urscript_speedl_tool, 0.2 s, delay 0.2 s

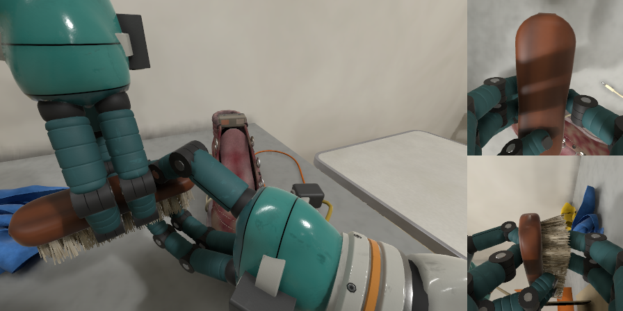R -67 126 146, -86 0 51, 0 100 1, 31, tips 0 -25 145, 12 24 146, -12 24 146. L -96 120 136, 0 100 -1, -55 0 84, 27, tips 0 21 144, 12 -23 146, -12 -23 146. Base. Head -12 30. Camera 1059, 0 50 86, 100 0 0

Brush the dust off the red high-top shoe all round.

speedl(in_tool([0.000, 0.000, 0.000, 0.00, 0.00, 0.00]), a=5) # right
rq_move(177) # right
set_thumb([0.000, -0.015, 0.002]) # right
set_index([0.000, 0.017, 0.001]) # right
set_middle([0.000, 0.017, 0.001]) # right
speedl(in_tool([0.000, 0.000, 0.000, 0.00, 0.00, 0.00]), a=5) # left
rq_move(231) # left
set_thumb([0.000, 0.000, 0.000]) # left
set_index([0.000, 0.000, 0.000]) # left
set_middle([0.000, 0.000, 0.000]) # left
set_base([0.000, 0.000, 0.00])
set_head([0.00, 0.00])
